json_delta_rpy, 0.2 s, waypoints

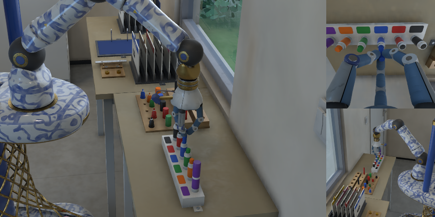R 586 -78 127, -1 0 -100, 14 99 0, 7, tips 0 -9 146, 10 6 146, -11 7 146. Base. Camera 758 -1243 867, -18 85 -49, 98 22 3

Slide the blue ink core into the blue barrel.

{"arm": {"position": {"x": -1.1, "y": -0.7, "z": -27.3}, "rotation": {"roll": 0.0, "pitch": -0.1, "yaw": 0.0}, "grip": 0.00, "thumb": {"thumb_x": 0.0, "thumb_y": 11.3, "thumb_z": -5.9}, "index": {"index_x": -16.0, "index_y": -7.5, "index_z": -9.2}, "middle": {"middle_x": 16.8, "middle_y": -8.4, "middle_z": -10.0}}, "base": {"forward": -0.2, "left": -0.1, "turn_left": 0.0}}
